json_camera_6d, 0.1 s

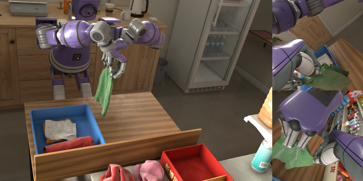R -103 -75 1293, -22 89 41, 89 1 45, 0, tips 15 40 125, 19 53 126, 4 49 126, -13 47 122. L -133 -127 1359, -21 89 41, 89 1 45, 0, tips 12 -37 125, 17 -50 125, 4 -52 126, -12 -47 122. Base. Camera 927, 16 -84 -52
{"right": {"position": [-0.103, -0.075, 1.293], "rotation": [-0.394, -0.465, 0.793, 0.893, 0.011, 0.451], "gripper": 0.000, "thumb": [0.015, 0.040, 0.125], "index": [0.019, 0.053, 0.126], "middle": [0.004, 0.049, 0.126], "ring": [-0.013, 0.047, 0.122]}, "left": {"position": [-0.133, -0.127, 1.359], "rotation": [-0.397, -0.459, 0.795, 0.892, 0.010, 0.451], "gripper": 0.000, "thumb": [0.012, -0.037, 0.125], "index": [0.017, -0.050, 0.125], "middle": [0.004, -0.052, 0.126], "ring": [-0.012, -0.047, 0.122]}, "base": [0.000, 0.000, 0.000]}

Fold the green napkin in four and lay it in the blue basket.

{"right": {"position": [-0.105, -0.084, 1.281], "rotation": [-0.395, -0.465, 0.792, 0.892, 0.012, 0.452], "gripper": 0.000, "thumb": [0.017, 0.063, 0.116], "index": [0.019, 0.038, 0.121], "middle": [0.005, 0.041, 0.122], "ring": [-0.013, 0.047, 0.121]}, "left": {"position": [-0.135, -0.136, 1.348], "rotation": [-0.397, -0.458, 0.796, 0.893, 0.010, 0.451], "gripper": 0.000, "thumb": [0.017, -0.063, 0.115], "index": [0.019, -0.036, 0.120], "middle": [0.005, -0.044, 0.122], "ring": [-0.012, -0.047, 0.122]}, "base": [0.000, 0.000, 0.000]}
